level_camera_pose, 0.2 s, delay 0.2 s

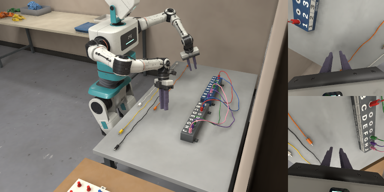R 99 844 1249, 2 94 -33, 51 -30 -81, 29. L 353 844 1779, 27 93 25, -95 31 -10, 29. Base. Camera 923, -1 52 85, 100 2 0
R525711562502594467551470419029 L588711695527593525405531490029 B500500500

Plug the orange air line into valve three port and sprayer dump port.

R520713572488590458570478432032 L587714713526587542403522513032
